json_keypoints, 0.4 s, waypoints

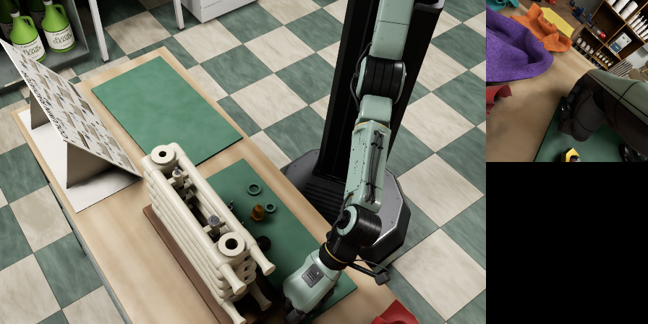R 768 41 5, 0 0 -100, 84 -55 0, 7, tips 23 37 128, 24 73 130, 8 52 86, -14 48 77. Base. Camera 1227 77 1126, -56 -23 -79, -38 93 0
{"arm": {"points": [767.4, 40.4, 124.9, 756.6, 47.9, 4.9, 778.9, 33.3, 5.0], "thumb": [22.5, 36.9, 128.1], "index": [24.4, 73.1, 129.8], "middle": [7.9, 52.2, 86.0], "ring": [-13.6, 48.3, 76.7]}, "base": [0.0, 0.0, 0.000]}

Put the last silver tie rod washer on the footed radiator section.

{"arm": {"points": [767.4, 40.5, 137.1, 759.2, 46.1, 17.1, 775.9, 35.1, 17.1], "thumb": [22.0, 39.9, 127.3], "index": [24.8, 70.8, 129.3], "middle": [8.0, 52.2, 79.8], "ring": [-13.5, 49.3, 71.7]}}
